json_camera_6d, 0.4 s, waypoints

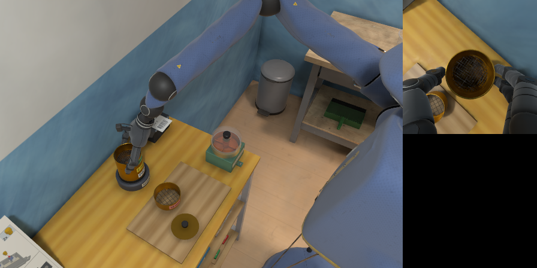R -268 77 1284, -42 63 65, -15 -76 64, 105, tips 0 -65 177, 15 63 179, -15 63 179. Camera 1999, 0 -65 -76
{"arm": {"position": [-0.268, 0.077, 1.284], "rotation": [-0.896, -0.169, -0.410, -0.149, -0.757, 0.636], "gripper": 0.105, "thumb": [0.000, -0.065, 0.177], "index": [0.015, 0.063, 0.179], "middle": [-0.015, 0.063, 0.179]}}

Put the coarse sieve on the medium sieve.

{"arm": {"position": [-0.268, 0.072, 1.279], "rotation": [-0.896, -0.169, -0.410, -0.148, -0.757, 0.636], "gripper": 0.113, "thumb": [0.000, -0.069, 0.177], "index": [0.015, 0.067, 0.178], "middle": [-0.015, 0.067, 0.178]}}
